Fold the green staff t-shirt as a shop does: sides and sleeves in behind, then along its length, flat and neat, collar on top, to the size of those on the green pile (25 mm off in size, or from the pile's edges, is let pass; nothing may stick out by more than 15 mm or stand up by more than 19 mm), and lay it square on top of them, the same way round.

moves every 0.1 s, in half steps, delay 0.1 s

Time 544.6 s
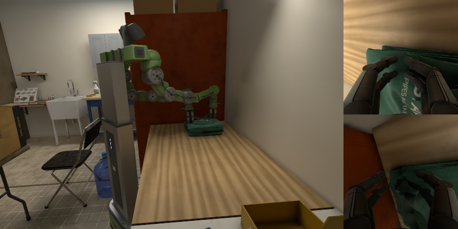C515 R588607649505594535487535407064t518460647i518540646m482541646r482460647e521553583 L532612610501591458497542591012t518514646i518486647m482486647r482514646e454555626

R491494512m500499500
R491494514
R491494514t500501500i500499500r500501500
R492494517
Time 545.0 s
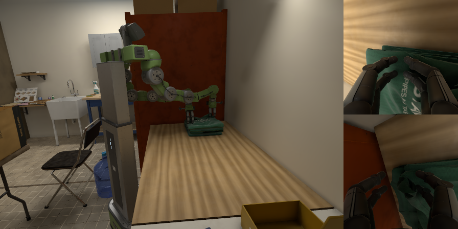C515 R587607652505594535487535407064t518460647i518540646m482540646r482460647e521552584 L532612610501591458497542591012t519514646i518486647m482486647r482514646e454555626

R492496517m500499500
R490498516 Lt499501501
R491496514
R493496515t500504500i500494500m500494500r500506500 Lr500503502
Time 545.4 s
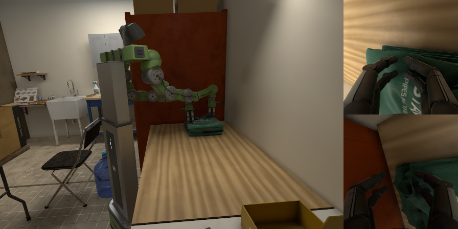C515 R586606655505594535487535407063t518461647i518540646m482540646r482460647e521551586 L532612610502591458497542591012t518514646i518486647m482486647r482514646e454555626

R493498515t500502500i500498500m500498500r500502500 Lt500502501
R490500516498500500500t500503500i500496500m500496500r500505500
R492498517t500501500i500499500m500499500r500501500
R493498515
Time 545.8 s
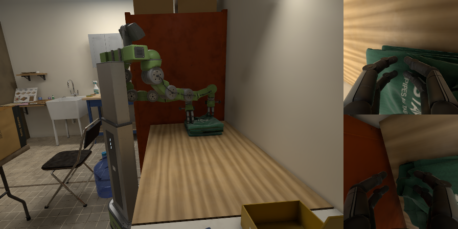C515 R585606658505594534487534407057t518463647i518536646m482537646r482464647e521549589 L532612610502591458497542591013t518514647i518486647m482486647r482514647e454555626

R493500513t500501500i500499500m500499500r500501500 Lr500503501
R493500515r500500499
R493500515r500501500
R491500512498500500500t500504499i500494499m500494499r500506499 Lt500501500
